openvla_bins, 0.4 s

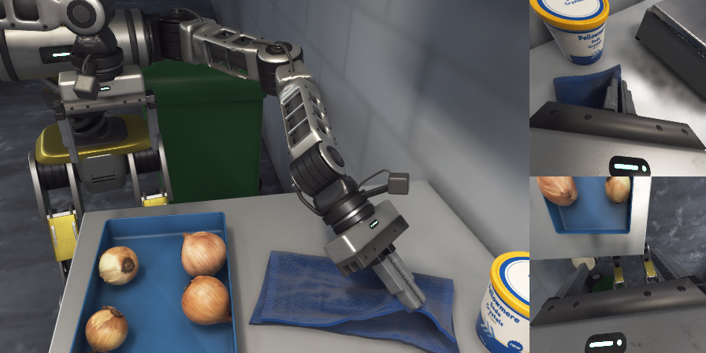R -235 -46 678, -2 83 55, -93 18 -31, 110. L 193 159 566, 57 81 -14, -69 38 -61, 4. Camera 1390, 2 -83 -55

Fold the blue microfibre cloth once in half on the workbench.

128 128 128 128 128 128 255 131 132 138 128 128 128 12
